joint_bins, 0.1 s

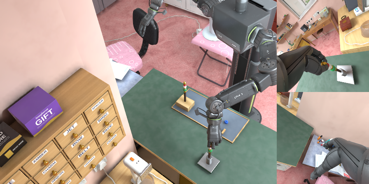R joints 0 107 13 121 89 -61 39, 456 -350 316, 0 0 -100, 100 0 0, 81, tips 13 -10 103, 18 89 104, 3 90 105, -11 90 102, -24 88 86. L joints 110 47 -124 67 74 -65 76, 648 441 214, -1 0 -100, -64 -77 0, 6, tips 15 -31 103, 20 -50 105, 4 -49 104, -8 -34 52, -17 -33 47. Torso joints 769. Base. Camera 1162 920 1433, -26 -60 -76, -83 53 -14

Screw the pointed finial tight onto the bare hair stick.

128 128 128 128 128 128 128 255 128 128 128 128 128 128 128 128 128 128 128 128 128 128 128 127 135 132 127 145 144 82 0 128 130 129 128 127 128 128 127 129 128 128 128 128 128 128 128 128 128 128
